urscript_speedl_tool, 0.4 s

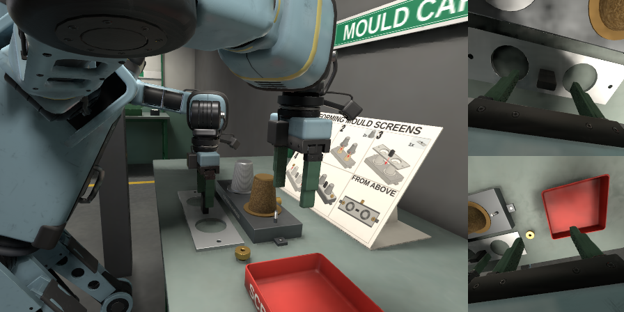R 103 152 427, 0 100 0, 30 0 -95, 82. L -65 263 669, 1 100 0, 30 0 -95, 92. Base. Camera 318, 1 23 97, 100 -4 0

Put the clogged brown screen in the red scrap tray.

speedl(in_tool([0.031, -0.150, 0.003, 0.00, 0.00, 0.00]), a=5) # right
rq_move(65) # right
speedl(in_tool([0.018, -0.109, -0.101, 0.00, 0.09, -0.08]), a=5) # left
rq_move(42) # left
set_base([0.000, 0.000, 0.000])
